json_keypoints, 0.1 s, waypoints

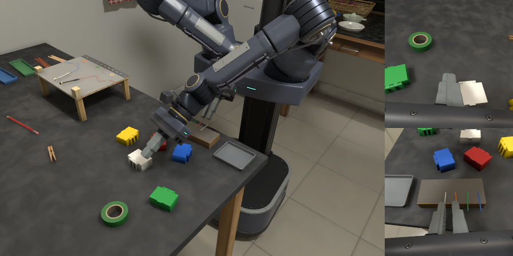R 420 17 57, 76 5 -65, 6 -100 -1, 10. L 686 -4 70, 76 -24 -61, -31 -95 0, 0. Camera 1122 426 603, -67 -44 -59, -57 82 2
{"right": {"points": [329.0, 11.3, 134.9, 418.9, 32.1, 56.7, 420.6, 2.5, 56.4]}, "left": {"points": [594.9, 25.1, 142.5, 682.7, -13.7, 69.8, 688.8, 5.3, 69.8]}}

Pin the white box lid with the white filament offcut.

{"right": {"points": [313.1, 36.2, 117.3, 406.1, 45.3, 40.6, 404.2, 15.5, 40.6]}, "left": {"points": [594.3, 25.1, 142.3, 682.1, -13.8, 69.6, 688.3, 5.2, 69.6]}}
